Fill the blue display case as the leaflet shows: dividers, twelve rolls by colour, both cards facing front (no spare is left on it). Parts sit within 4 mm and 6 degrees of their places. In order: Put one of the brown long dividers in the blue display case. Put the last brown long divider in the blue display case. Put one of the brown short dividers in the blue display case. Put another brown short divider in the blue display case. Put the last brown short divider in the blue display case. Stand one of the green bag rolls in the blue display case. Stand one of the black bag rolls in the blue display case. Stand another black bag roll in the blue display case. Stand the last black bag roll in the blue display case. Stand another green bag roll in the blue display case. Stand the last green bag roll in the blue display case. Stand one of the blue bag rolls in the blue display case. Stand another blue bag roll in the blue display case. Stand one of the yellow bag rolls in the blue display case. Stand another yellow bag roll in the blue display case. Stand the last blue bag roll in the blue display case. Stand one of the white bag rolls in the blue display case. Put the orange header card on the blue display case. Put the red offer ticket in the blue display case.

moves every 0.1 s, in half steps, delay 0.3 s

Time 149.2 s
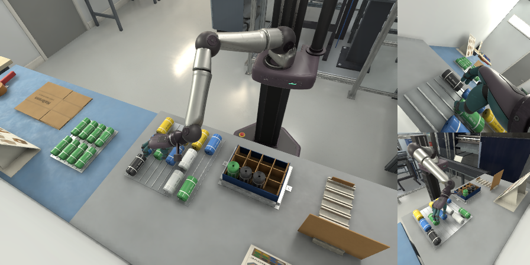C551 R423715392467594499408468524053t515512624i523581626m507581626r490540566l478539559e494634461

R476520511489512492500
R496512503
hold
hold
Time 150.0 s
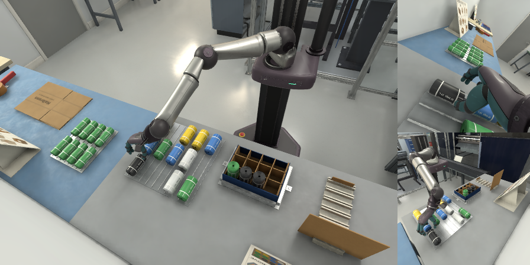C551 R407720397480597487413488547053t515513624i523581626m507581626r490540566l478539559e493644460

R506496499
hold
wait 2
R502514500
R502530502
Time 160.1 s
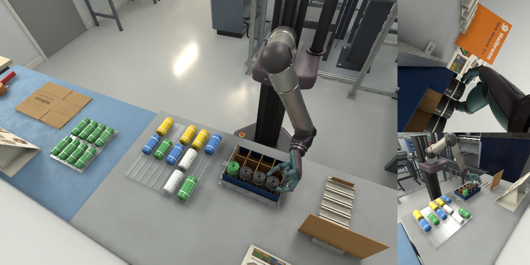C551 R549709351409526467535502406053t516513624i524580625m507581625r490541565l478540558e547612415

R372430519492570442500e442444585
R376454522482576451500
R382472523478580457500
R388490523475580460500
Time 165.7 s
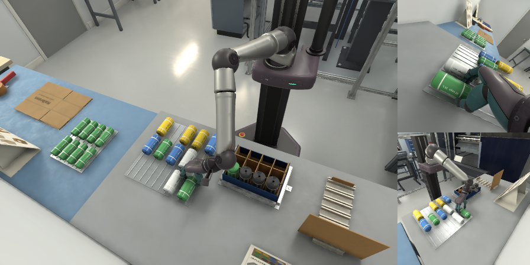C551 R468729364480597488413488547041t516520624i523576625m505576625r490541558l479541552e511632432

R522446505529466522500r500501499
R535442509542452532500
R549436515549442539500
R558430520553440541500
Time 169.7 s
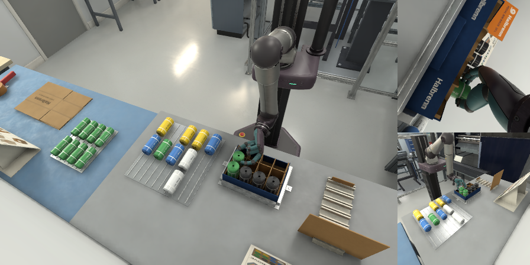C551 R521716382409522464537502407041t515520624i523576625m506576625r490543556l478542551e543615416

Rt500509498i500496499m500496499
Rt500499500i500501500m500501500
Rt500497500i500503500m500503500
Rt500495500i500505500m500505500
Rt500493500i500507500m500506500r500498504l501498502
Rt500495500i500503500m500503500r500499504l501497503
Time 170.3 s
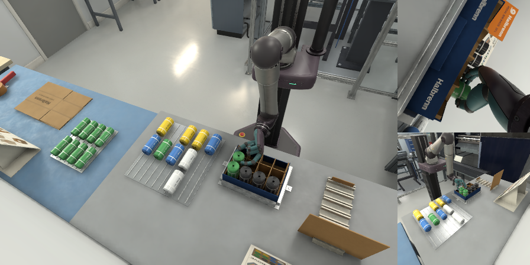C551 R521716382409522464537502407045t515517624i523577625m506578625r490543556l478542551e543615416

Rt500498500i500499500m500499500r500498507l500499504
Rt500501500l500499503
Rr500500504
R500496502r500500502l501500502
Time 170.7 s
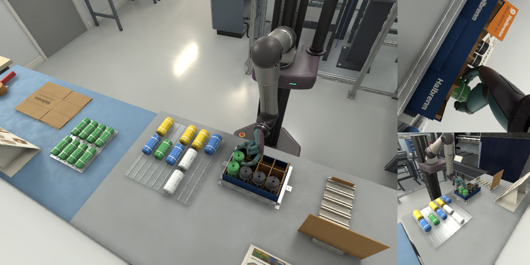C551 R521716382409522464537502407055t515512624i523582625m506582625r490541560l479539554e543615416

R500476502r500500502l501500502
R499456504498502500500r500500502
R494446503487512490500l500500502
R485452506474524480500r500500501l500500502
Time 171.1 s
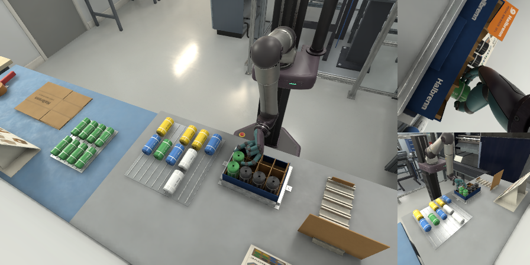C551 R521715382409522464537502407053t515513624i523580625m506580625r490540564l479539557e543614416

R462462513460538468500e458492529
R439472522448548463500e437506532
R413480533443556460500e420514540
R396488539441558460500
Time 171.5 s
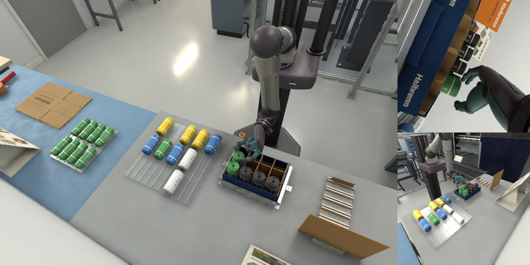C551 R519707383408527472526487404053t515513624i523580625m506580625r490541566l478539559e541608420

R385494543441560460500
R379500546443562460500
R377504548443562458500e420506572
R377508548445562458500e423504579
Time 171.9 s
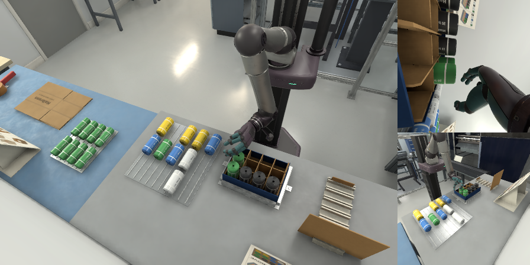C551 R503705389410543491487454412053t515513624i523580625m506580625r490540566l478539559e527610428

R375512548445562458500e428502585
R375514548447564459500e436500588
R374514550447564457500e443500591
R374514550447564457500e447498594
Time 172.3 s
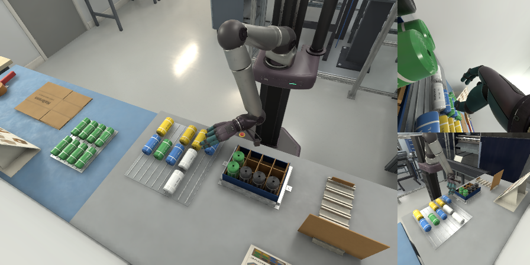C551 R482708398423563505446438443053t515513624i523580625m506580625r490540566l478539559e514610441

R374516552448562455500e453502597
R376518552448562455500e457506595
R378518550450560453500e459514593
R385518547449558455500e464520586
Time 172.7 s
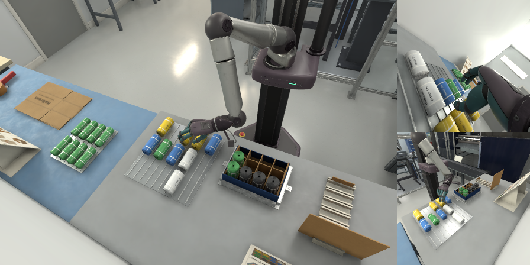C551 R461711406444583507417445489053t515513624i523580625m506580625r490540566l478539559e505610457

R404518540455550460500e468526574
R427518533462542467500
R459520521473528476500
R480520512484516486500
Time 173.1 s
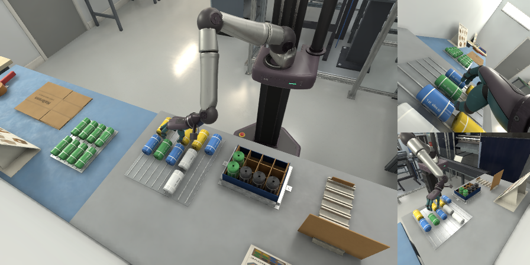C551 R442716414470595496410472532053t515513624i523580625m506580625r490540566l478539559e498614472

R496516503
hold
hold
R502498502500500500500
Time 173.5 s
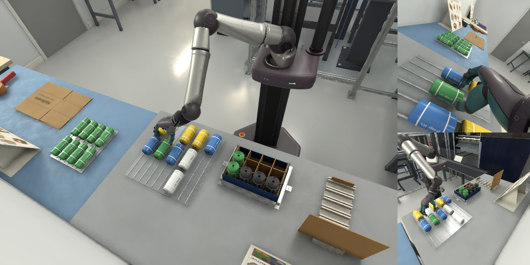C551 R437719416479597487412488547053t515513624i523580625m506580625r490540566l478539559e496617477

hold
hold
R502514500t500501500
R502530500t500506499i500497500m500497499r500500499
R502540500t500501500i501500500m500499500r501500500
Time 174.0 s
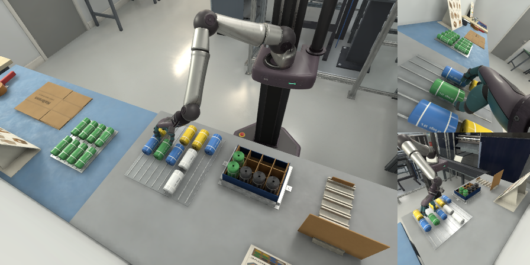C551 R437720416480597487412488547053t515513624i523580625m506580625r490540566l478539559e496617477

R502538502t500506500i500497500m500497500r500500499
R504534503t500498500i500501500m500501500r500500501
R504530503
R502520500t500497500i500501500
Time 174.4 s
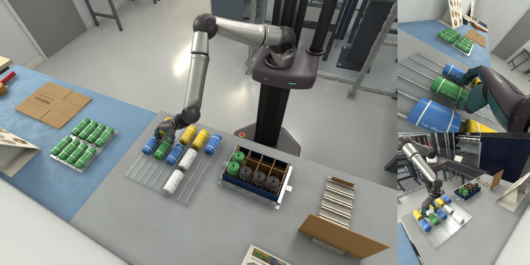C551 R437725416480597487412488547048t515516624i524579625m506579625r490540566l479539559e494621475

hold
hold
hold
hold
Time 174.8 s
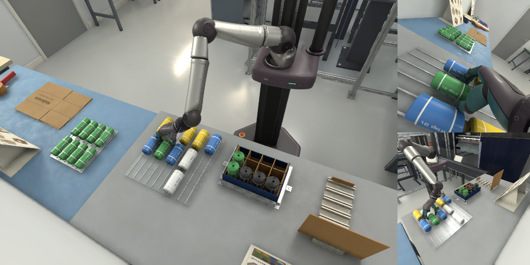C551 R437730416480597487412488547049t515515624i524579625m506579625r490540566l479539559e494624474

Rt500505500i500494500m501495500
Ri500490500m500490500
Rt500505500i500495500m500494500
Rt500506500i500499500m500499500r500500499
Rt501520497i499494499m500494498r500500497l500500498
Rt503532491i498486497m500488496l501500497
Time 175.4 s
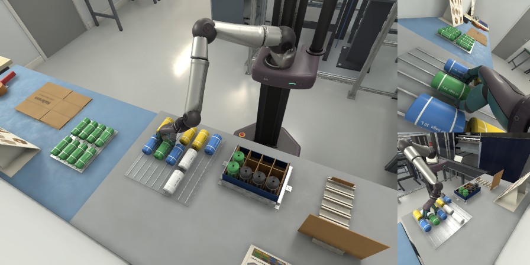C551 R437730416480597487413488547044t515516624i524575626m506575626r490540566l479539559e494624474

Rt503534489i498483496m499484494r500500497
Rt503535489i498481496m499482494r500500497l501501497
Rt503534489r500500497
Rr500500497l500500498
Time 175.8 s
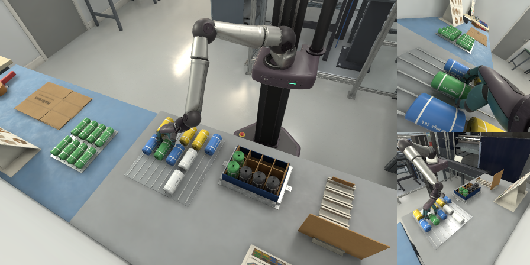C551 R437730416480597487412488547041t515520624i523576625m506576625r490540563l479539557e494624474

Rr500500497l500500498
hold
R502496502r500501497l500501498
R502478502
R502458502500498502500
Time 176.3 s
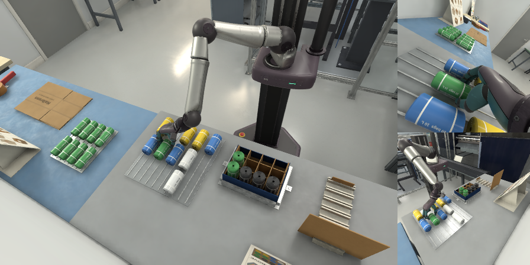C551 R437730416480597487412488547041t515520624i523575625m506576625r490540559l479540554e494624474

R506438499505492507500r500501499l500501499e513462510
R517432496514482514500
R538426485527466526500
R564420474538452535500r499501499l500501499
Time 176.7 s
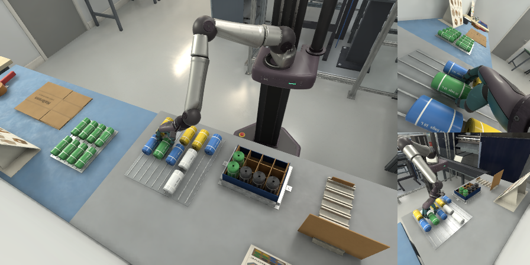C551 R437725416479597487412487545041t515520624i523575626m506576625r490541557l478541552e495620475

R592420462545442542500e547432452
R611420454549438545500e552436444
R624426450549436545500e554444441
R630428447551436545500e559446437
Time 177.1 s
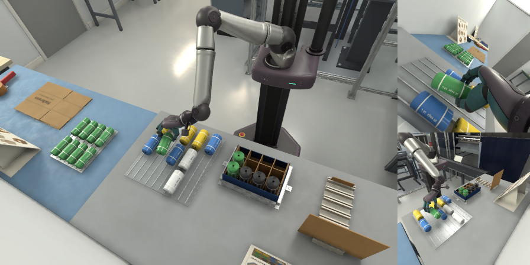C551 R445712413463593499408464519041t515520624i523575626m506576625r490542556l478542551e501609471

R634434445551436543500e561452435
R637438443553436543500e563458436
R639444444553438541500e567462436
R641450444553438541500e568466440
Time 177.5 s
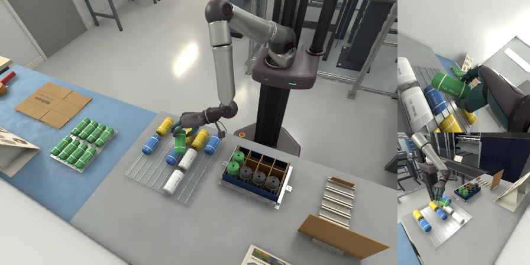C551 R465699404439579506423443471041t515519624i523575626m506576625r490542556l478542551e511600460

R640456446553438541500e570470443
R640462446553438543500e570474447
R638472448555440544500e571478449
R638480450554440546500e571482453
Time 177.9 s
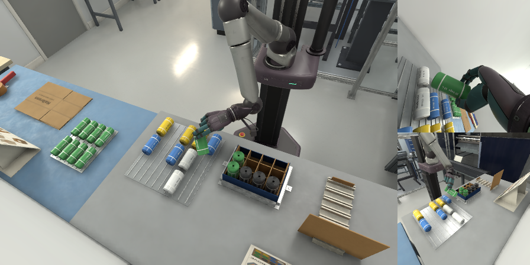C551 R488689394420560502456444430041t515519624i523575626m506575625r490542556l478542551e522593450

R636490451554442546500e569486455
R633498455551442545500
R620508461547448541500
R601514469540454536500
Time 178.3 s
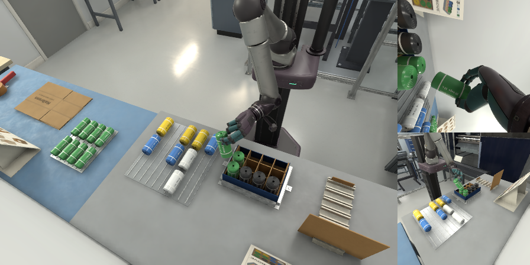C551 R511684384409538487499465406041t515519624i523575626m506575625r490542556l478542551e534590441

R575516480531464528500
R550516486521474521500
R527510494513486512500
hold
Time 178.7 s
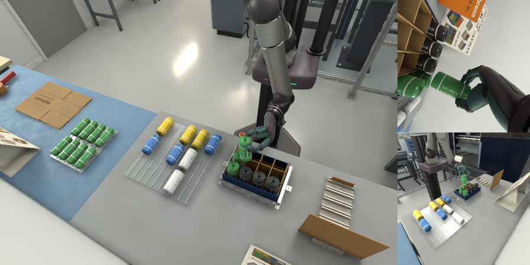C551 R530686377408523468531493405041t515520624i523575626m506575625r490542556l478542551e544589435

hold
hold
hold
hold
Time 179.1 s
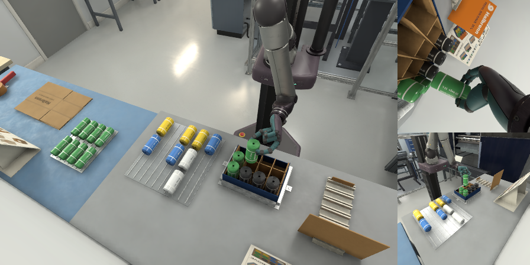C551 R534687376409520464537500407041t515520624i523575626m506575625r490542556l478542551e546590433

R497498504
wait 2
R497522504501500496500e483520488
R497548504503500494500
R497570504503500494500
R500576502
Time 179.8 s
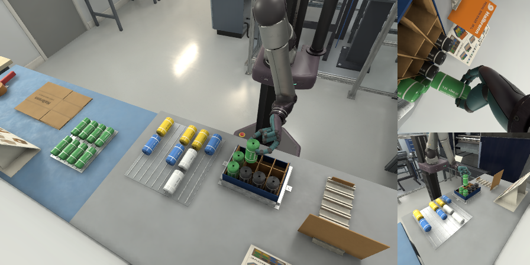C551 R533688376409521464537500407041t515520624i523575626m506575625r490542556l478542551e545590433

R502574502
R502570502e484574452
R500572502e484576455
R500572502e485578460
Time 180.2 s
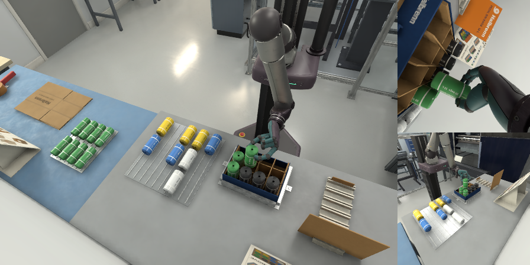C551 R533700376410523464537500407041t515520624i523575626m506575625r490542556l478542551e542601425

R500564502
R502548502
R499526504
hold
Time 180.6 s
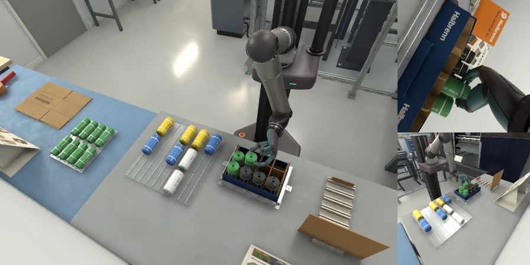C551 R533713376409523464537500407041t515520624i523575626m506575625r490542556l478542551e539614418

hold
hold
Rt502534489
Rt501526493i499486497m500487496
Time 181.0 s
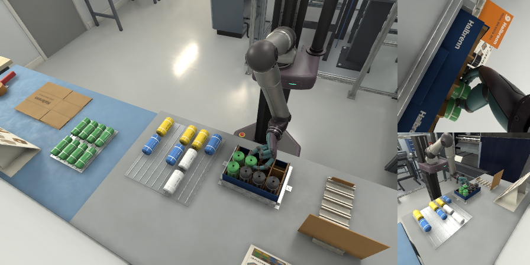C551 R533716376410523464537500407041t515520624i523575626m506575625r490542556l478542551e539618416

Rt500509498i500495499m500495499
Rt500499500i500501500m500501500
Rt500497500i500504500m500503500
Rt500496500i500505500m500505500
Rt500494500i500507500m500507500r500500503l501498503
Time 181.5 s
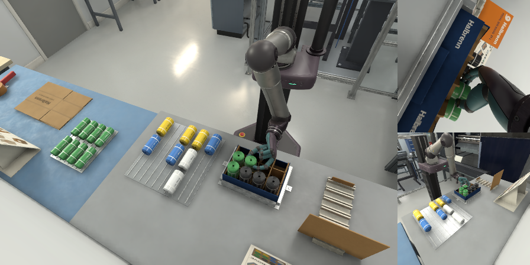C551 R533716376410523464537500407043t515518624i524576625m506576625r490542556l478542551e539618416

R500500502t500496500i500502500m500504500r500499504l501497504
Rt500498500m500499500r500498507l500498504
Rt500501500m500498500r500500504l501498503
Rm500498500r500500504l501498503
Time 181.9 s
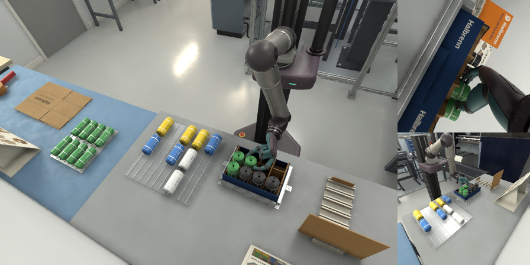C551 R533716376410523464537500407055t515512624i524582626m506583625r490542558l478540553e539618416

R500494502r500500502l501499503
R500474502r500500502
R498448502501502496500r500500502
R491414505504512482500l500501501
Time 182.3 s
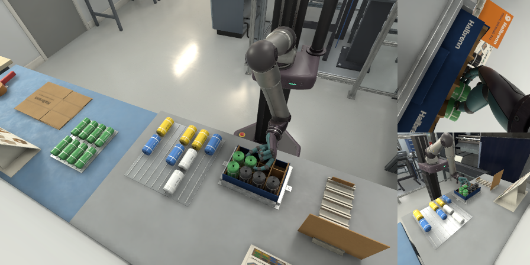C551 R533716376410523464537500407053t515513624i523581626m506581625r490541564l479538557e539618416

R483390510509524465500r500499501e495348612
R465380522503542448500l500501501e495338645
R449388536494556439500
R437410546482566439500
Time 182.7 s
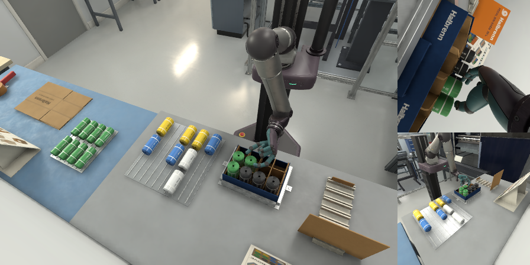C551 R532705376410531470531499405052t515513624i523581626m506581625r490541566l479539559e539603425

R437434552471572444500
R440458557464574451500
R444474557459578456500e495476552
R448490560459580460500
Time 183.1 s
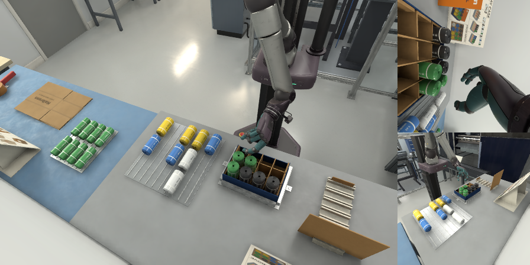C551 R523689384420561497494487401052t515513624i523581626m506581625r490540566l478539559e540582449

R452502558458580464500
R456518561460580466500
R458530561460580466500
R457544563460582466500
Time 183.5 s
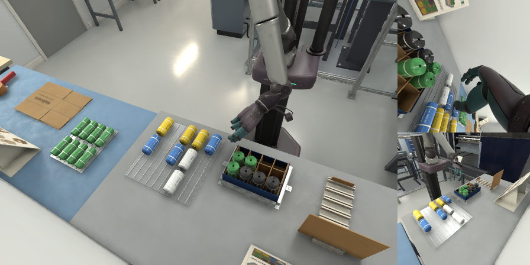C551 R515688394441580512446473420052t515513624i523581626m506581625r490540566l478539559e539578456

R455556565458582468500e449528505
R453572566458582470500e437538504
R451582566455582474500e431546503
R451588564455582478500e429554501
